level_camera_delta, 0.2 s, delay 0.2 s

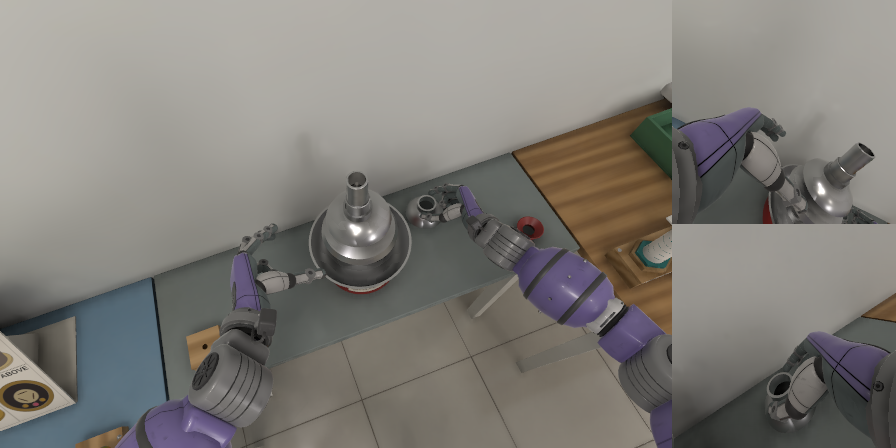R 160 780 452, -75 58 32, 39 0 92, 33, tips 15 14 124, 15 80 125, 6 44 74, -10 40 65. L -109 537 232, 58 53 62, 74 -3 -67, 93, tips 15 7 124, 24 -101 125, 7 -101 125, -10 -40 66. Base. Camera 825, -7 88 46, 100 8 0

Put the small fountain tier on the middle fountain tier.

R497504501500500500489t501508500i500488500m500500501r500500501 L500500500500500500501t500501500i500499500m500499500r500500500
